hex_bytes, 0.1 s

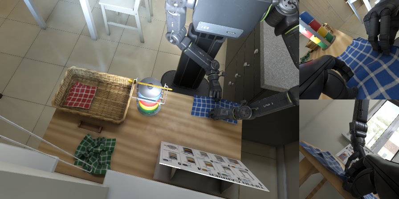R 440 1063 498, 4 74 -67, 4 -67 -74, 1, tips 13 35 102, 19 48 104, 5 48 104, -9 36 47, -18 35 43. L 418 1057 394, -3 100 1, 95 3 -32, 22, tips 13 -24 103, 19 -59 105, 5 -59 104, -8 -34 52, -17 -34 47. Base. Camera 1069, 4 91 42, 100 -4 0

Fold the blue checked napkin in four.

800800800800800800FED800800800800800800800800800800800800800800800800800800800800800BC8800813808800800800800800800800800800800800800800800800
